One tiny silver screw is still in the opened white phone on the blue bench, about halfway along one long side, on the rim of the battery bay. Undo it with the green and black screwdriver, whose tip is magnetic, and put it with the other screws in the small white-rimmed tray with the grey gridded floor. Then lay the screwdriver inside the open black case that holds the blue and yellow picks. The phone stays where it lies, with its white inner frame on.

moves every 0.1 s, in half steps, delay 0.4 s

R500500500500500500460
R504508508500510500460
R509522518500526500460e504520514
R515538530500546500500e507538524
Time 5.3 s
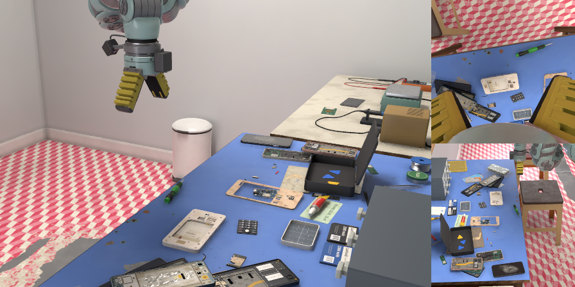C520 R466558477500600501542499591087e443511509

R521550539500562500460e511544532
R523556543500572500460
R525558545500574500466
R525558545498574500500
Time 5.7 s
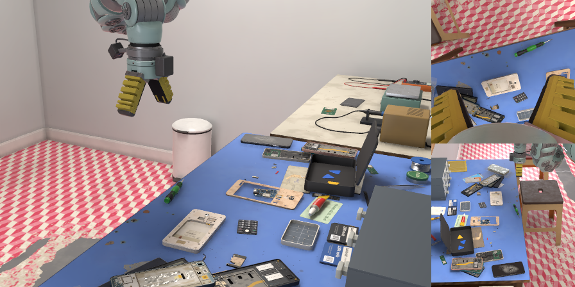C520 R467560478500600500549499587083e443513510

R527556545498572498500
R527556547500572498500
R525556545500574500500e517532540
R523550539498566500500e511520532
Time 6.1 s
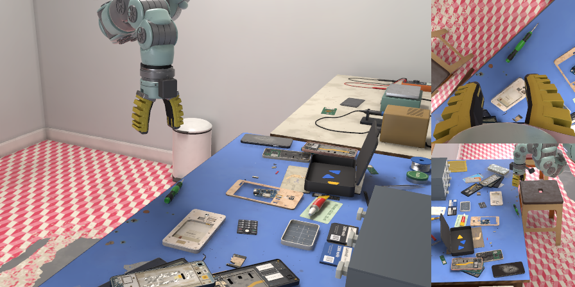C520 R472573488500600501588500547048e446522518

R517540532498552500500
R511524520500534498500
R506510508
hold
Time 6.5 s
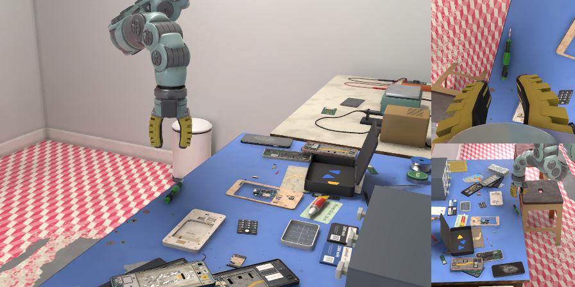C520 R478586498499600500600501496036e451531527

hold
R500502500500500500488
R500516496
R500534492
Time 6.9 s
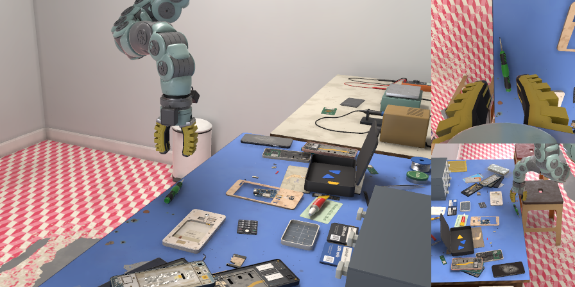C520 R480590502500600500597500476036e452534531

R500554486
R502568484498498498500
R500570488
R498564492
R500548494
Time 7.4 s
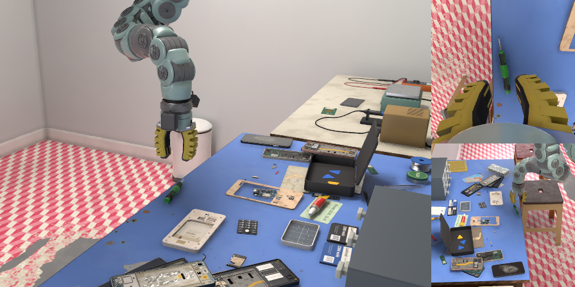C520 R480594501500600500597501476030e453535530

R500532500
R500518500
R500510502
R500506500
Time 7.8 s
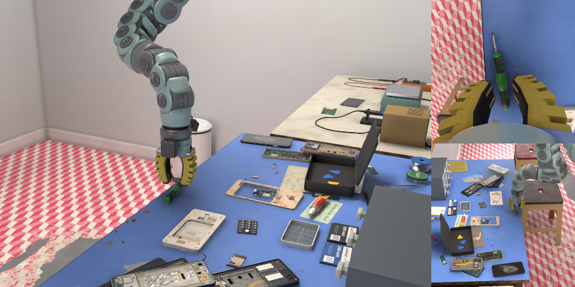C520 R479608498500600500597500477026e455542527

hold
hold
R500502502500500500490
R500502502500500500490
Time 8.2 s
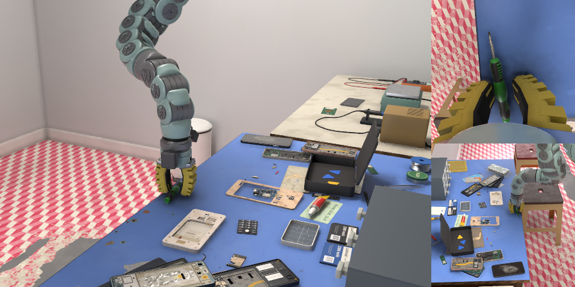C520 R479613498500600499597500477026e456544527

R500502502502500500474
hold
hold
R502502500
hold
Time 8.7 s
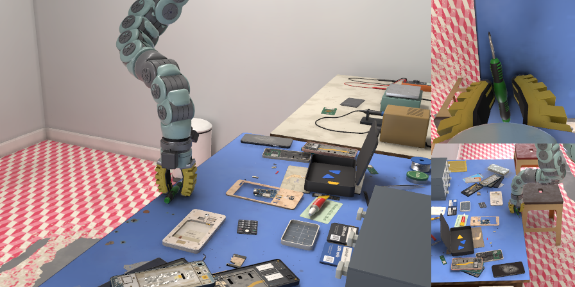C520 R479613498500600499597500477026e457545527

hold
hold
hold
hold
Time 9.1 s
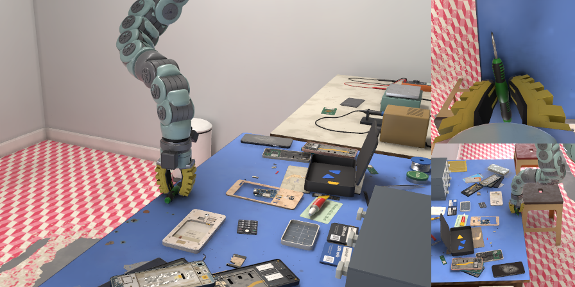C520 R479613498500600500597500477015e457545527

hold
hold
R502500502
R504492502500502500500
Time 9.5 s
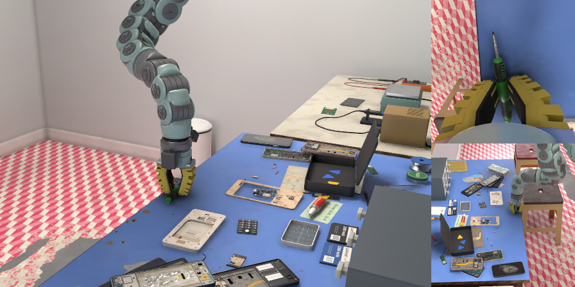C520 R479613498500600500597500477012e457544527

R508480504500504500500
R516464504498506498500
R536444507496516494500
R558432512492530490500
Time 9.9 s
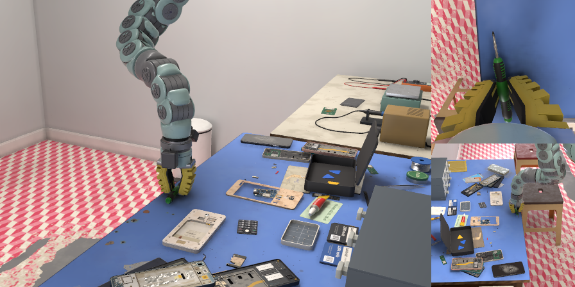C520 R480613498500600500597500477011e457544527

R588440510485548480500e529502533
R610458507479564467500
R624474508479570457500
R626480512485570454500
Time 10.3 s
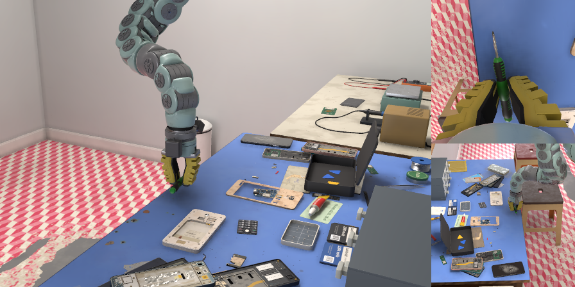C520 R484605499501600499596498471010e457542529

R615488527497568454500e555524548
R609490537509564456500e557516546
R603496551521560463500
R602498563531558467500
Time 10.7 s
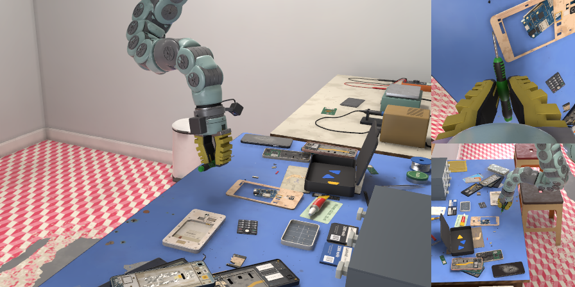C520 R505595501518597481573474437010e466545538

R598502573539556471500
R596504579543554473500
R586500570539548477500e569478544
R570500558534538483500
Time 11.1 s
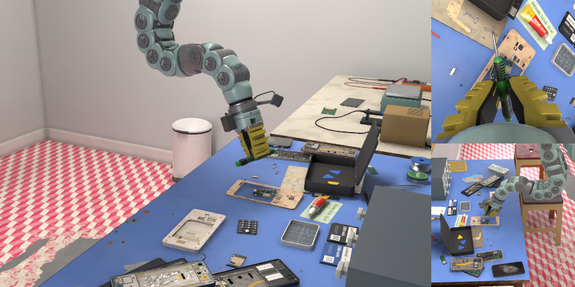C520 R529594508534590473525463411010e479549548

R541502533522524489500
R518500511
hold
R498500500
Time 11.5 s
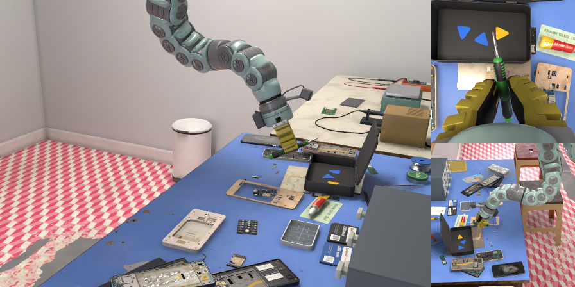C520 R549594523542589483483489402010e496546560

hold
R510504496504500508500
R520512489507500520500
R535514479509500530500
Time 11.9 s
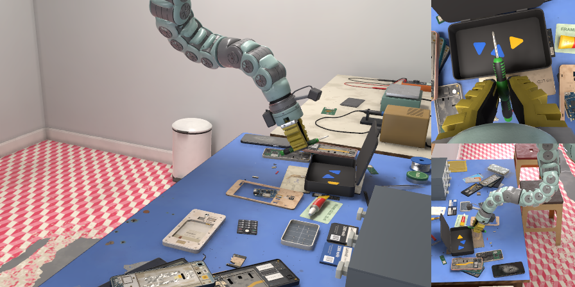C520 R554595528545588487472500404010e500544562

R539518475511498538500
R539520473509498538500
R529526479507500530500
R516530486505500520500
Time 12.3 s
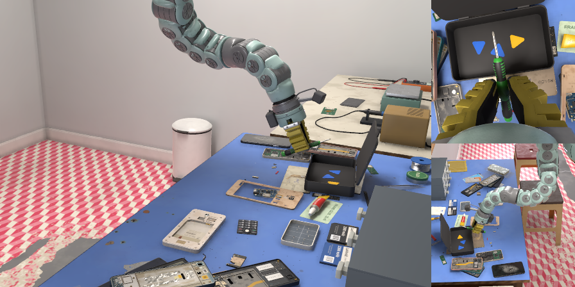C520 R556596527539591489472500404010e505543559

R504526494504500510500
R502516498
R500514502
R500514502
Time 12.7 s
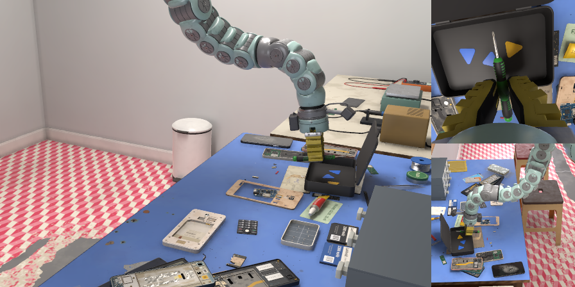C520 R564601522514599495473499404010e522540545

R500512500
R498514500500500500520
hold
hold
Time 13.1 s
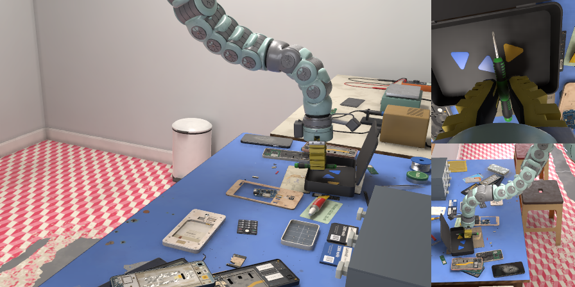C520 R565605521510599497473500404010e525540540

hold
hold
hold
hold
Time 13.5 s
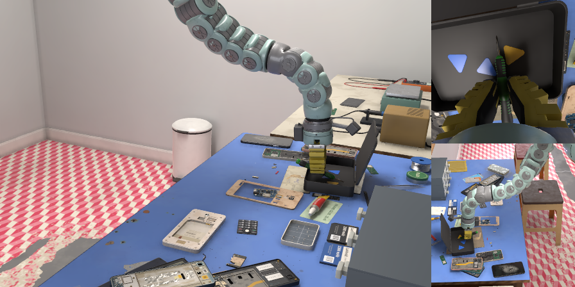C520 R565607521509600497473500404010e525541539

hold
hold
R500494502496500486500
R498486502493500470500
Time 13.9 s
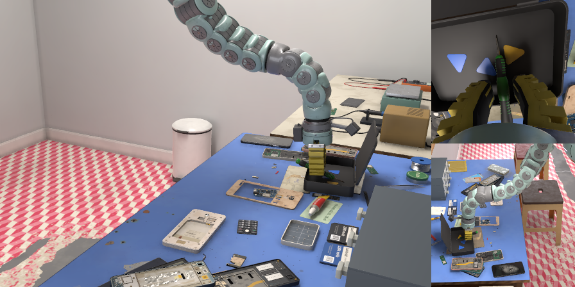C520 R565607521510599497473500404028e525541539

R490486506489500458500
R486484504485500448500e412534560
R484486504484500442500e402536555
R480492503482498441500e403536543
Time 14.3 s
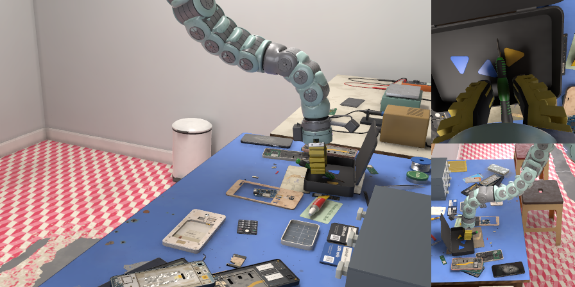C520 R565607521514599496473500404028e524541541

R482494503482500443500e405538525
R482496505483500448500e404540503
R484498508487500456500
R486502506491500468500
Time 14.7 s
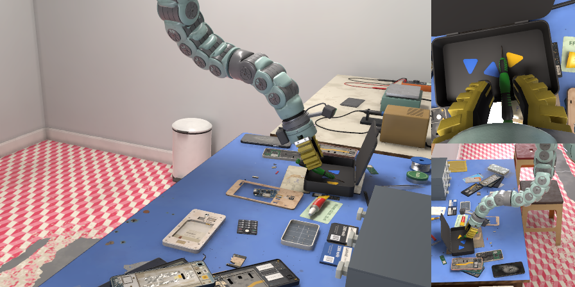C520 R562603522552584486473501404028e507548553

R492500504493500474500
R494500504495500476500
R492502506495502476500
R490502506495502476500
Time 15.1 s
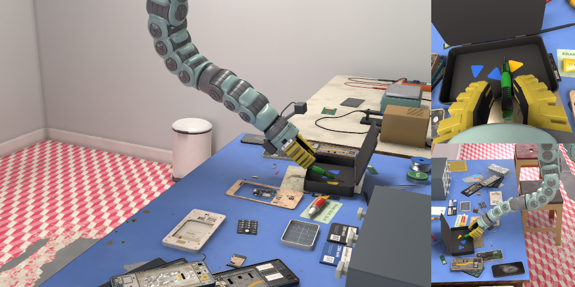C520 R559603524577560479473500404028e488555555

R490504504495502478500
R492502504495502476500
R496500504496500484500
hold
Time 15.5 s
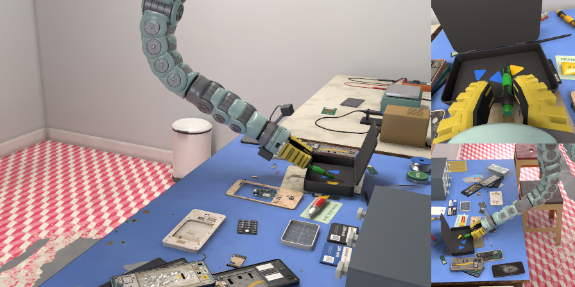C520 R557603524586545476473500404028e478558546

hold
hold
R500512496500504500500
R500520494500508500500
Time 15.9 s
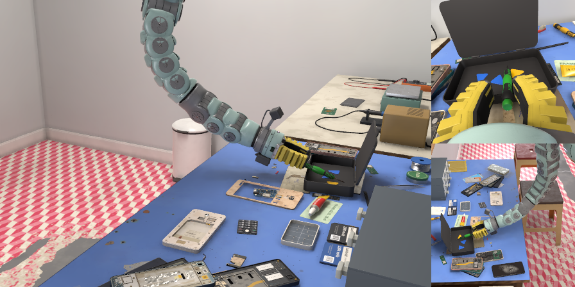C520 R555603524591532475473500404028e477559539

R500520498
R498516500
R498510498
hold
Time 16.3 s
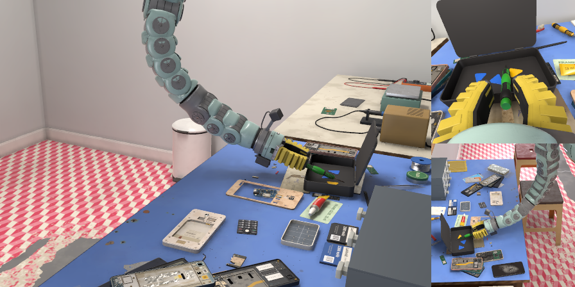C520 R555604523591532473471500404028e477560539

hold
R500500500500500500472
hold
hold
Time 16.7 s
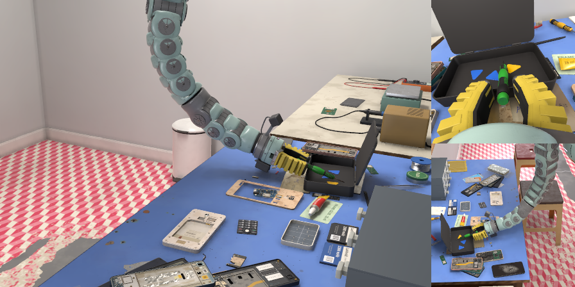C520 R555607523590532471470500405028e480561540

hold
hold
hold
hold
hold
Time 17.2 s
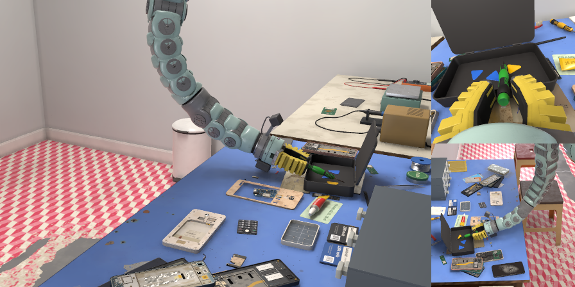C520 R555607523590532471470500405019e480561540

hold
hold
R498496500
R498488500
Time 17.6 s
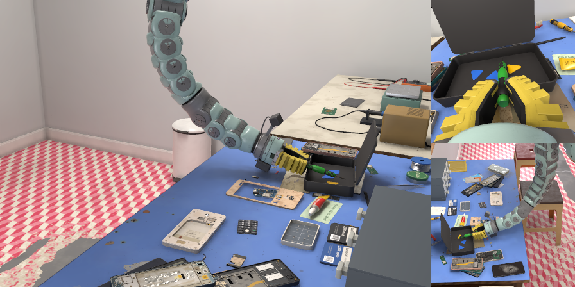C520 R555607523590532471470500405008e480561540

R496474500e478492497
R494462498500502500500e470490501
R488460488498502506500e468488505
R485462480498500510500
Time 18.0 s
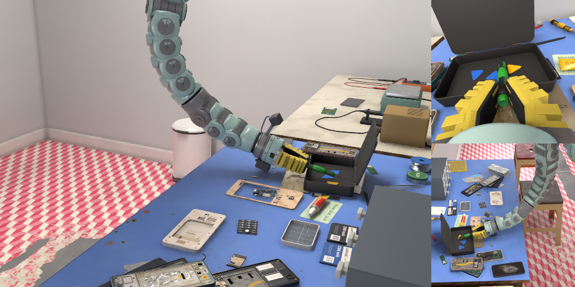C520 R555606523590532471470500405007e479561540

R483468474498500512500
R483468474496500512500
R485464470496500512500
R481466459495502518500e519484549
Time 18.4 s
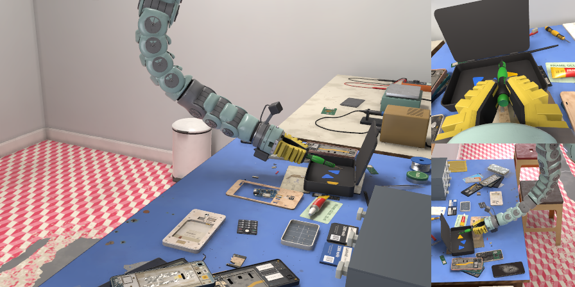C520 R554600522589534470468499405007e474559541

R477472447493502524500e525484527
R474478443495502526500e524484503
R472476439495504528500e522484487
R468472423493506538500e533482469
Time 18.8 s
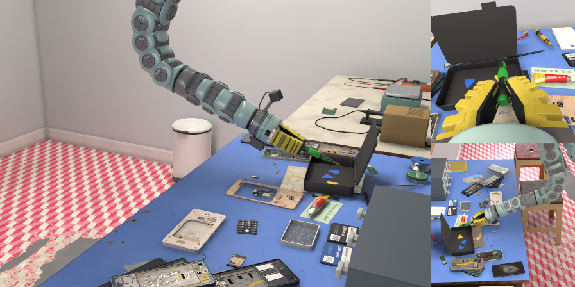C520 R550592516585542468468494405007e472556550

R461468401491506548500e544482447
R451468393493506552500e542478423
R443474396496504554500e531476409
R433478404503500550500e513472396
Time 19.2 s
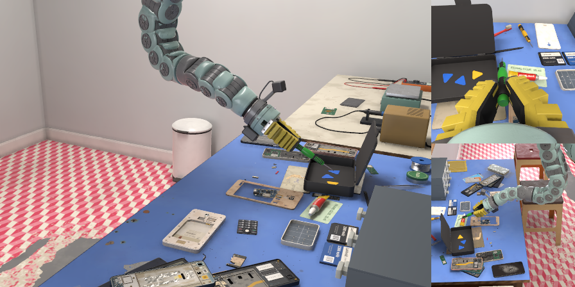C520 R545587506576555466468485406007e476553552

R422482414507498548500e497470394
R408490427515496544500
R400496437519492541500
R393500447523490535500
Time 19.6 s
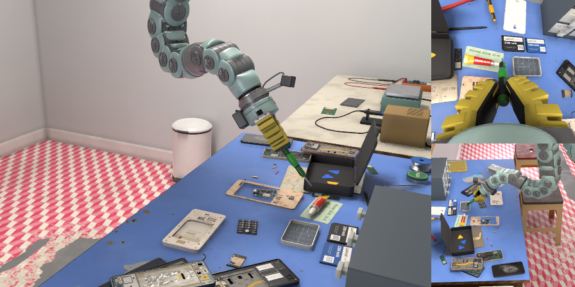C520 R534580483548578460475469408007e484548538

R389504455527490529500
R387508459529490527500
R391508459529490527500
R409510467525492523500e466460435
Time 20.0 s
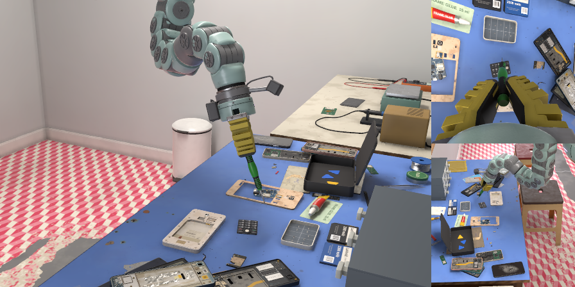C520 R514578468523593471488473404007e482542517

R429508474520494517500e471462451
R460504485e487478472
hold
R502500502500500502500
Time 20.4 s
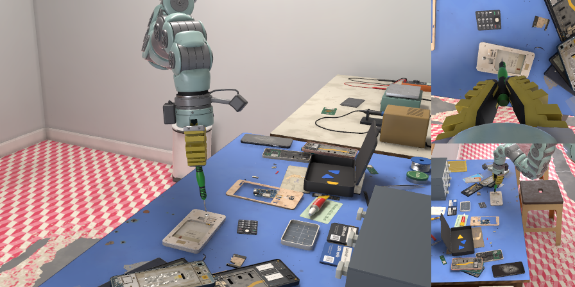C520 R490580460506600494498494400007e474535502

hold
R500502500500504500500
R500506502500520500500e496498502
R500512504500540500500e494496502
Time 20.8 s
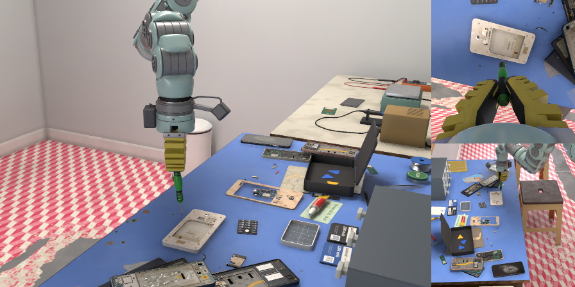C520 R483581457501600500501500400007e470530495

R498514504500550500500e492496504
R496512504500552498500
R498508504500550498500
R498508504500550500500
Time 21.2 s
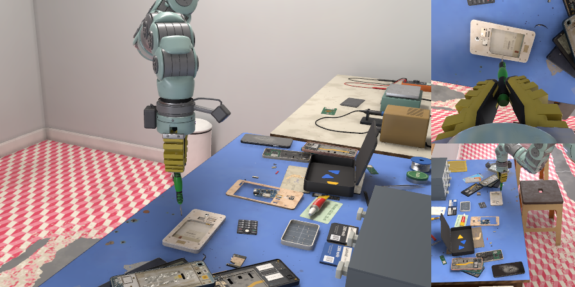C520 R483581457500600500491500400007e470530495

R498508504500552500500
R500508504500552500500
R502506504500552500500
R502504504500548500500
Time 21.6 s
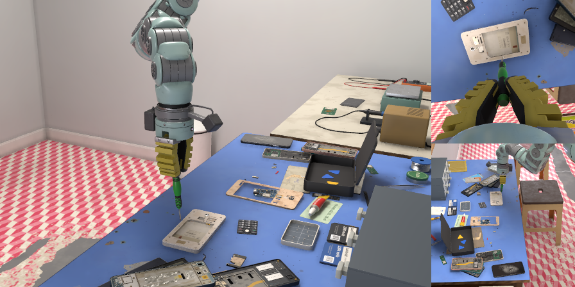C520 R482584458500600500454500411007e469530496

R500502502500530500500
hold
hold
hold
